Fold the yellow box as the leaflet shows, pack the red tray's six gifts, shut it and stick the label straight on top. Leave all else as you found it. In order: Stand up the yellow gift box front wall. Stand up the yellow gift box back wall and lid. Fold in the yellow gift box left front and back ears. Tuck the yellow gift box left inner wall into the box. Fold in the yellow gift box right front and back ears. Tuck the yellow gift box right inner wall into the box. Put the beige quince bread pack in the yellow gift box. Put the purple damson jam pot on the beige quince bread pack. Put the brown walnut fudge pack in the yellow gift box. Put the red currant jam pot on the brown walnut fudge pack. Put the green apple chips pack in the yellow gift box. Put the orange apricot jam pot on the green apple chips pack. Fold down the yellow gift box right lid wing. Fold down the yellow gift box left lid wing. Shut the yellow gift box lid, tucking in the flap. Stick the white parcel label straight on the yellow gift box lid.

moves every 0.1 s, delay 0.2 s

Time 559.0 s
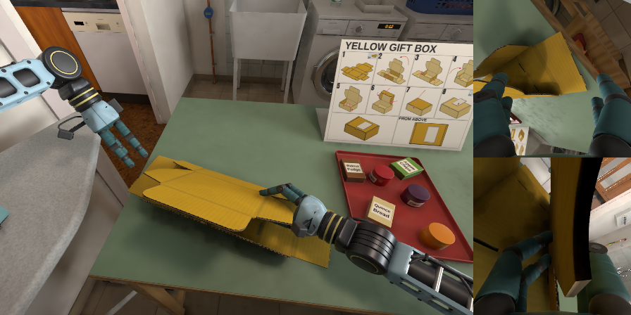C547 R519611321424520562524420555000t519496630i519508631m481506631r481493630e616591236 L434599347545587480441546567112t519566631i519434631m481434631r481566631e391546284 E502547

R507490516470501512500 L501500499468440514500e503491501
R509490518468501513500 L500500499468440514500
R511491519467501513500t499517490i500469480r500529481e508466529 L500499499469440514500
R511492520468501512500e503479522 L499500499469440514500
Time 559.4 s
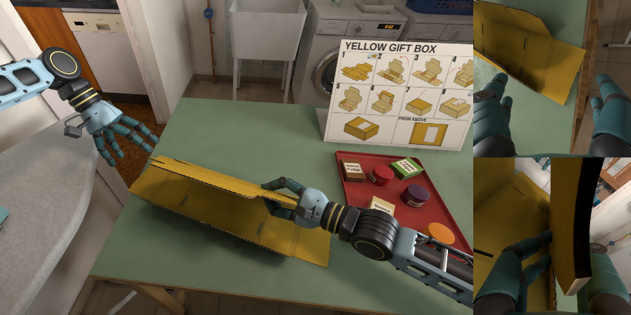C547 R519609324422525557531436570000t519495630i519508631m481506631r481493630e619584243 L434599347545587480411546499112t519566631i519434631m481434631r481566631e392544284 E502547

R511494519471501511500 L500500499469440514500e501499501
R510496517473500511500i500471481 L503502500469443512500
R508497514477500510500 L513514499474459503500
R507498513479500509500 L524529498480477493500
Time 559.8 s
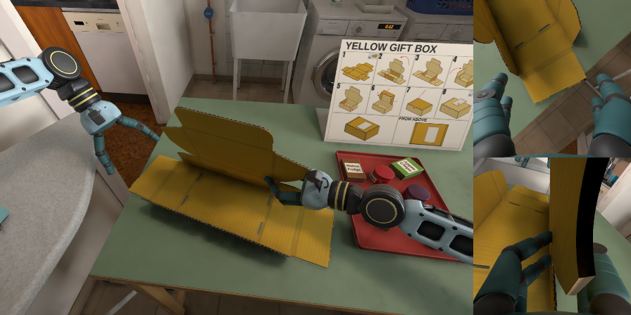C547 R522606329419532548538467586000t519495630i519508631m481506631r481493631e621576250 L434599347545587480430520431112t519566631i519434631m481434631r481566631e393541284 E502547

R506499511483500507500i500469479 L532541497486491484500
R505500509485500506500i500470480 L534543497490498481500e512539516
R502503505485500504500 L526532497494500485500e510533510
R499505502485501502500 L515518497
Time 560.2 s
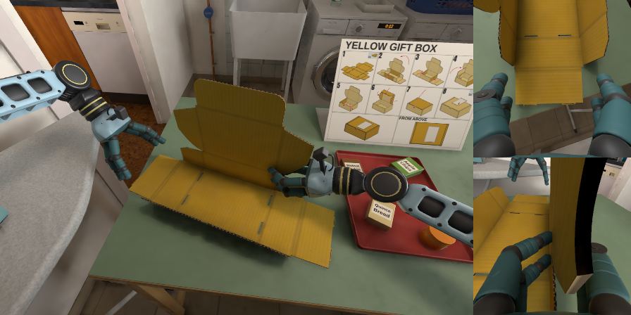C547 R524605334415534540540492591000t518495630i519508631m481506631r481493631e620578253 L440606347554580475459499409112t519566631i519434631m481434631r481566631e394546287 E502547

R498506500488501500500 L506507498
hold
Ri500471482m500471481
hold
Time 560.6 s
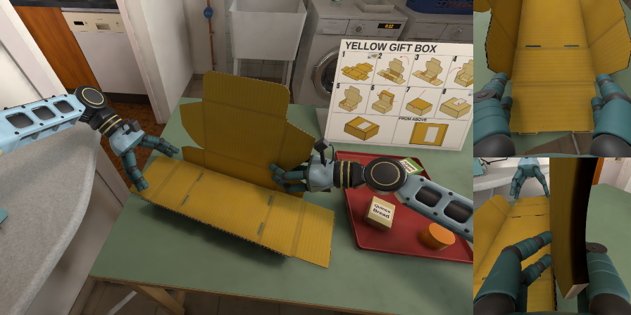C547 R524605335414536536541507591000t519495630i519507630m481507631r481494630e618578255 L446614346564571471459499409112t519566631i519434631m481434631r481566631e396554290 E502547

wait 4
L499499500
hold
hold
hold
L490495484502499506500
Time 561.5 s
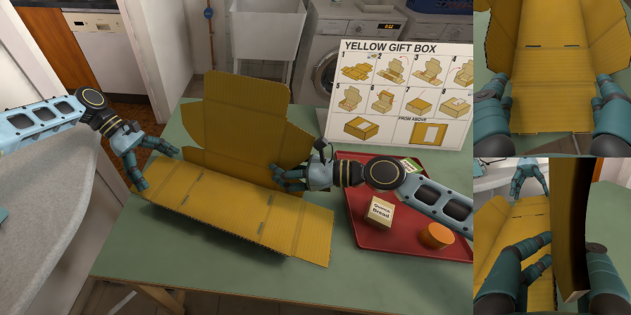C547 R524605335414537535541509591000t519495630i519507630m481507631r481494630e618578256 L446614346564571471459500409112t519566631i519434631m481434631r481566631e396555290 E502547

L483491469505498511500
L487490459506498513500
L499491459506498511500
L517496466503499508500
L531500473e494494491
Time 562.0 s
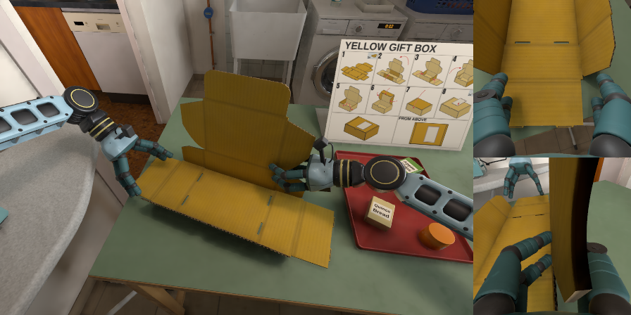C547 R524605335414537535541509591000t519495630i519507630m481507631r481494630e618578256 L443612340558578475461500408112t519566631i519434631m481434631r481566631e389551282 E502547

L541503478e502494502
L543504482
L535503494
L524502509500500499500
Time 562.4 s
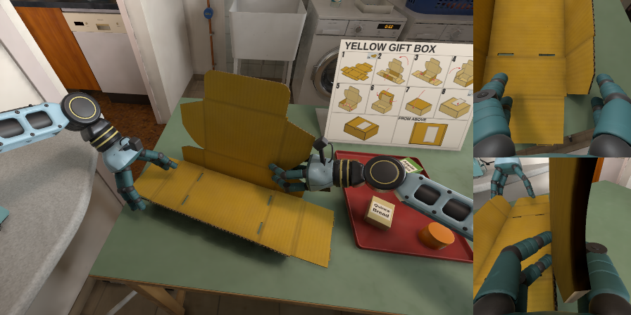C547 R524605336414537535541509591000t519495630i519507630m481507631r481494630e618578256 L450612330552582478462500408112t519566631i519434631m481434631r481566631e385549277 E502547

L516500521
L512500525
L508501519
L504501510
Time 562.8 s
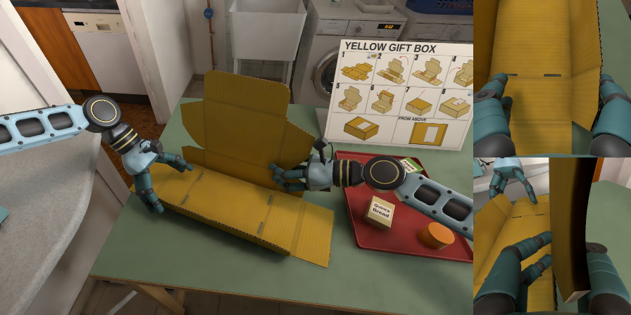C547 R524605336414537535541509591000t519495630i519507630m481507631r481494630e618578256 L459612331553582478462499408112t519567631i519434631m481434631r481566631e388548282 E502547

L497500500
L489500495
L473498500t500498501
L459496508e491501490
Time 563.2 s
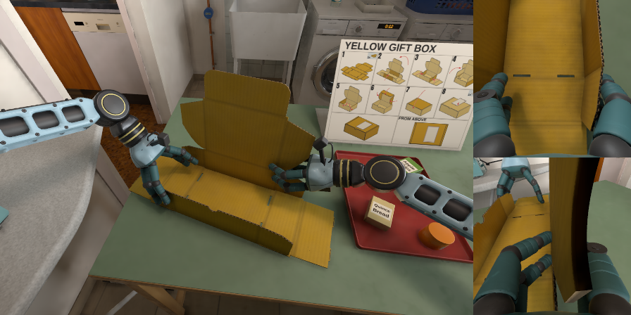C547 R524605336414537535541509591000t519495630i519507630m481507631r481494630e618578256 L461613335553582478462499408112t519567631i519434631m481434631r481566631e391549285 E502547

L451496516499500497500e495503495
L454499521497500494500e502505503
L471504521495500489500
L488508520494500486500t500501500
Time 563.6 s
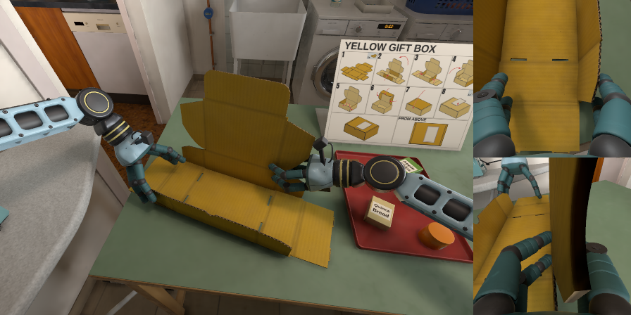C547 R524605336414537535541509591000t519495630i519507630m481507631r481494630e618578256 L451612337554582478462500407112t519565632i519434631m481434631r481566631e388549282 E502547

L499508514496500488500
hold
hold
hold
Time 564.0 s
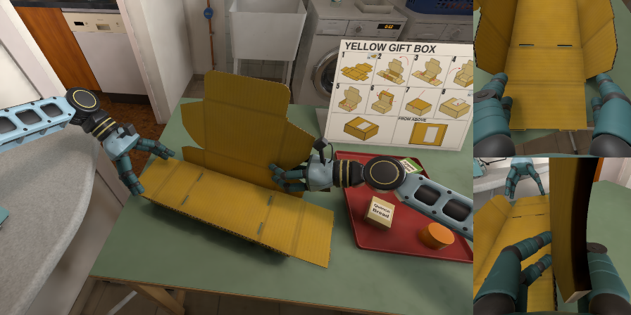C547 R524606335414537535541509591000t519495630i519507630m481507631r481494630e618578256 L445613343564572473462499408112t519566632i519434631m481434631r481566631e392553286 E502547

hold
Rt500520489i500470480m500469479r500529480 L501484496509509505500
Rt500521487i500468478m500467476r500530478 L503468492518518510500
Rr500531478 L508458485525526514500
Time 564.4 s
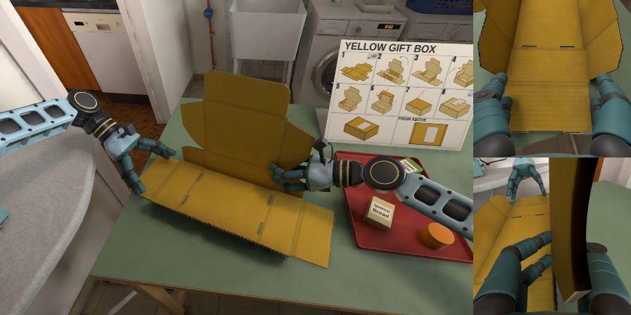C547 R524606335414537535541509591000t519495630i519507630m481507631r481494630e618578256 L445614344565571473462500408112t519566632i519434631m481434631r481566631e393554287 E502547

L512459479527530514500e490470485
L518469470525534513500
L522479462523537512500
L526488456520539512500
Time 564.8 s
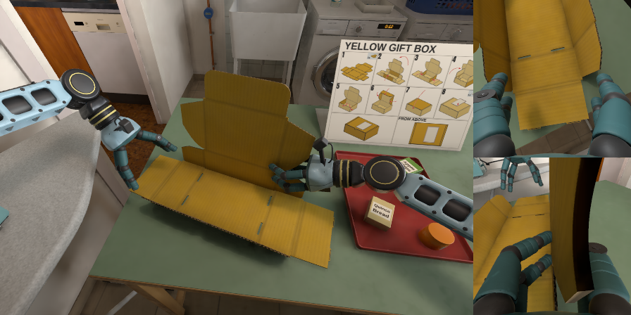C547 R524606335414537535541509591000t519495629i519507630m481507631r481494630e618578256 L447603340550583478441514420112t519566632i519434631m481434631r481566631e389547283 E502547

L528493453519539511500
L530496451518540511500
L532497450518540510500
L536499447518540510500e509485506
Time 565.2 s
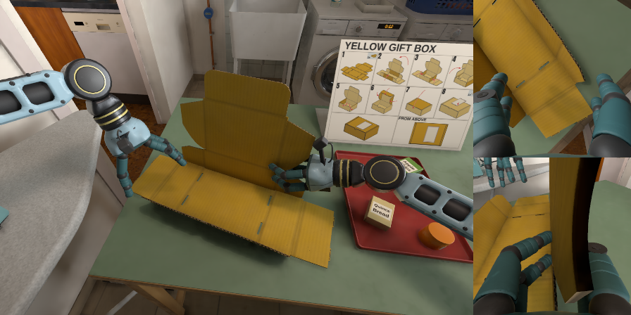C547 R524605336414537535541509591000t519495629i519507630m481507631r481494630e618578256 L454598328530594483413520456112t519566632i519434631m481434631r481566631e387542279 E502547

L540501444517539510500e517481513
L545504442515537510500
L547509444513534510500
L541520455510527508500
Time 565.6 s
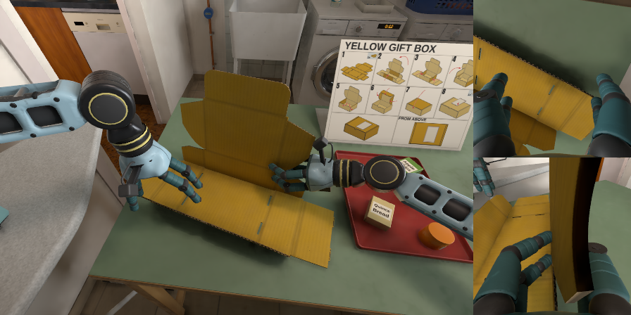C547 R524605336414537535541509591000t519495629i519507630m481507631r481494630e618578256 L465598312513599494401513501112t519566632i519434631m481434631r481566631e389538280 E502547

L532529470507519505500
R498506499 L521526491503511502500
R498507499 L515517508
L512507520e513501509
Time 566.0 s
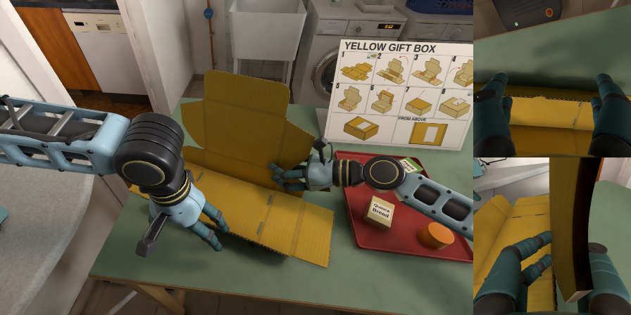C547 R524605336414537535541509591000t519495629i519507630m481507631r481494630e618578256 L478603297502600505406500534112t519566632i519434631m481434631r481566631e401532290 E502547

R498508498 L511502526501500499500
R498508498498499499500 L510502527503500499500
L510504527504500498500
L509509524504500498500
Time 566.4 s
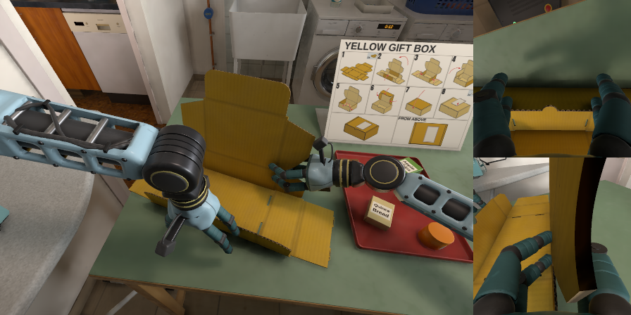C547 R524605336414537535541509591000t519495629i519507630m481507631r481494630e618578256 L483607301502600506408500538112t519566632i519434631m481434631r481566631e407533294 E502547

L508512523504500498500
L507514519
L506515516503500499500m500501501
L505515512
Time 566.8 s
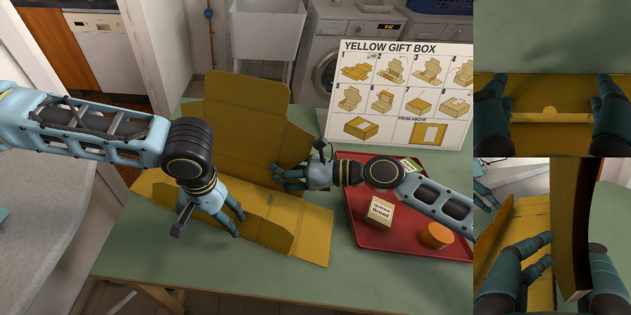C547 R524605336414537535541509591000t519495629i519507630m481507631r481494630e618578256 L486609309504599510408500538112t519566632i519434631m481433631r481566631e410535296 E502547

L503513510
L502512508
L502513508
Lm500502501
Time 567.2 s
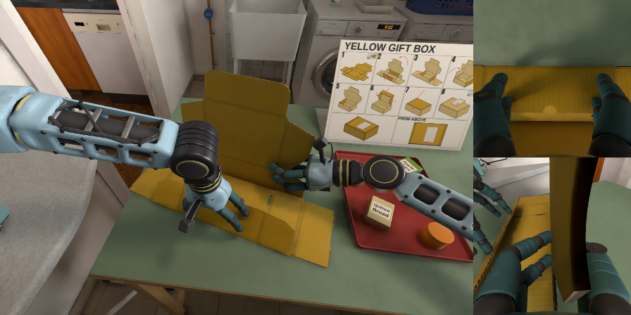C547 R525605336414537535541508591000t519495629i519507630m481507631r481494630e618579257 L488612313505599512408500538112t519566632i519434631m481433631r481567631e412537298 E502547

L502512507
Lr500499501
hold
Lm500502500r500498501
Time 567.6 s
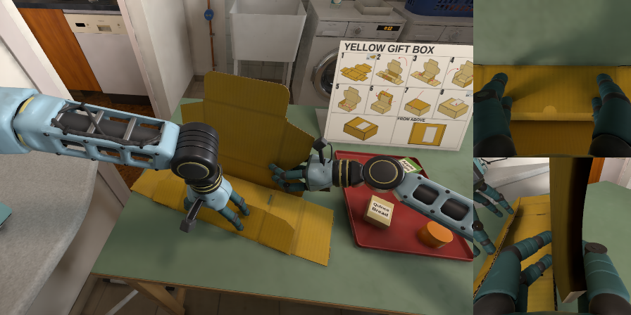C547 R525606337414537535541508591000t519495630i519507630m481507631r481495630e618579258 L488613315506599514408500538112t519566632i519434631m481433631r481567631e412537300 E502547

hold
hold
Lm500502501r500497501
hold
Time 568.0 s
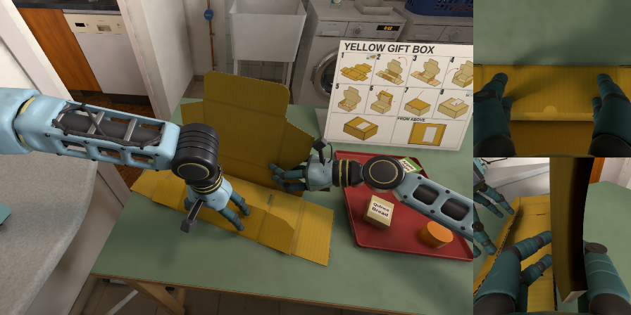C547 R524605336414537535541508591000t519495630i519507630m481507631r481495630e618579258 L488613315506599514408500538112t519566632i519434631m481434631r481567631e413537299 E502547

hold
Lr500497502
hold
Lr500496502
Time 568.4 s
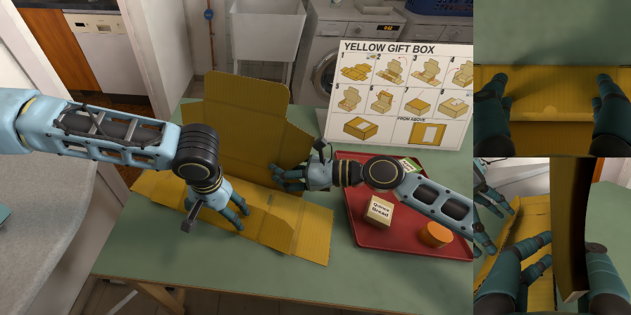C547 R524605336414537535541508591000t519495629i519507630m481507631r481495630e618579258 L488613315506599514408500538112t519566632i519434631m481433631r481567630e413538299 E502547

hold
Lm500503502
hold
hold
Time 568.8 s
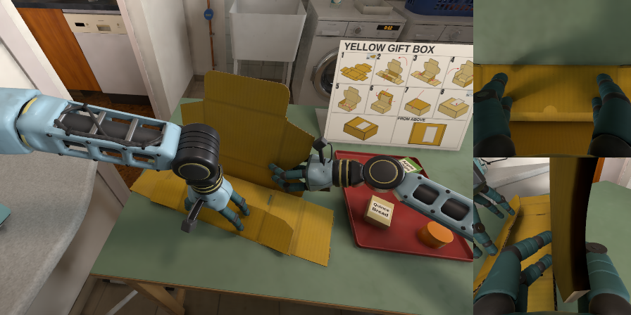C547 R524605336414537535541508591000t519495629i519507630m481507631r481495630e618579257 L488614315506599514408500538112t519566632i519434631m481434631r481567631e413538299 E502547

Lr500495501
hold
hold
Lr500495502
